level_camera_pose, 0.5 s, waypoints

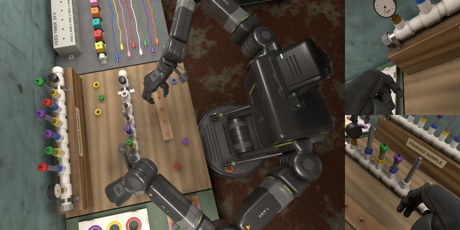R -54 880 327, 11 97 -22, -90 0 -43, 42, tips 15 18 124, 24 75 125, 6 75 125, -10 40 66, -21 39 59. L -180 870 -21, 0 100 1, 86 -1 51, 33, tips 10 -14 124, 15 -81 125, 6 -43 74, -10 -40 66, -22 -39 60. Base. Camera 991, 0 96 28, 100 0 0
R486720332511597478410500457042t500500500i500500500m500500500r500500500l500500500 L455718245500600501586499551033t500500500i500500500m500500500r500500500l500500500 B500500500

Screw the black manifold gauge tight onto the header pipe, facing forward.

Ri500499500r500500499 L456718255500600501586500551033t507500501
